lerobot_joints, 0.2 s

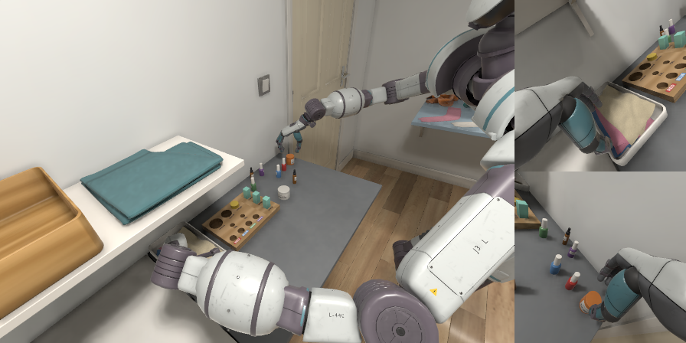R joints 42 64 -32 112 41 -57 39, 673 -389 94, 4 1 -100, 100 3 4, 59, tips 21 18 153, 30 97 155, 6 98 155. L joints 66 39 -29 64 82 -59 -48, 885 376 96, 15 -14 -98, -71 67 -20, 74, tips 21 -10 153, 30 -105 155, 5 -105 154. Torso joints 483. Base. Camera 474 752 755, 27 -78 -57, -96 -27 -9
{"right_j1.pos": 42.3, "right_j2.pos": 64.3, "right_j3.pos": -32.5, "right_j4.pos": 112.1, "right_j5.pos": 40.6, "right_j6.pos": -56.9, "right_j7.pos": 39.1, "right_grip.pos": 50, "right_thumb_x.pos": 21.5, "right_thumb_y.pos": 18.3, "right_thumb_z.pos": 153.3, "right_index_x.pos": 29.9, "right_index_y.pos": 97.3, "right_index_z.pos": 154.9, "right_middle_x.pos": 5.6, "right_middle_y.pos": 98.4, "right_middle_z.pos": 154.9, "left_j1.pos": 65.7, "left_j2.pos": 39.4, "left_j3.pos": -29.1, "left_j4.pos": 64.1, "left_j5.pos": 82.1, "left_j6.pos": -59.0, "left_j7.pos": -48.0, "left_grip.pos": 62, "left_thumb_x.pos": 20.9, "left_thumb_y.pos": -10.4, "left_thumb_z.pos": 152.8, "left_index_x.pos": 29.9, "left_index_y.pos": -105.1, "left_index_z.pos": 154.7, "left_middle_x.pos": 5.4, "left_middle_y.pos": -105.3, "left_middle_z.pos": 154.1, "t1.pos": 483.4, "forward.pos": 0.0, "left.pos": 0.0, "turn_left.pos": 0.0}

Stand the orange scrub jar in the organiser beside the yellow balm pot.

{"right_j1.pos": 41.3, "right_j2.pos": 63.8, "right_j3.pos": -32.8, "right_j4.pos": 111.1, "right_j5.pos": 39.4, "right_j6.pos": -55.6, "right_j7.pos": 39.1, "right_grip.pos": 50, "right_thumb_x.pos": 21.6, "right_thumb_y.pos": 18.1, "right_thumb_z.pos": 153.3, "right_index_x.pos": 29.8, "right_index_y.pos": 97.3, "right_index_z.pos": 154.9, "right_middle_x.pos": 5.7, "right_middle_y.pos": 98.5, "right_middle_z.pos": 154.9, "left_j1.pos": 65.7, "left_j2.pos": 39.4, "left_j3.pos": -29.2, "left_j4.pos": 64.1, "left_j5.pos": 82.1, "left_j6.pos": -59.0, "left_j7.pos": -48.0, "left_grip.pos": 63, "left_thumb_x.pos": 20.9, "left_thumb_y.pos": -10.2, "left_thumb_z.pos": 152.8, "left_index_x.pos": 29.9, "left_index_y.pos": -105.3, "left_index_z.pos": 154.7, "left_middle_x.pos": 5.5, "left_middle_y.pos": -105.5, "left_middle_z.pos": 154.1, "t1.pos": 483.4, "forward.pos": 0.0, "left.pos": -0.1, "turn_left.pos": 0.0}
